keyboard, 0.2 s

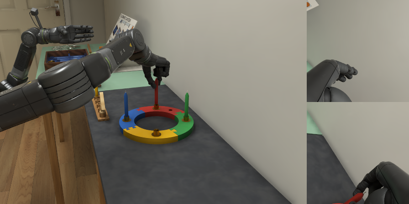R 9 338 1001, 13 98 16, 64 -20 74, 2, tips 15 35 124, 16 58 125, 7 45 62, -10 43 56, -22 42 51. L -301 183 1205, 72 -9 -69, -69 1 -72, 96, tips 15 12 123, 21 -106 124, 4 -106 125, -13 -107 122, -28 -104 102. Camera 1255, 0 38 93, 100 0 0

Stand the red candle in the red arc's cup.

R> f5 x2
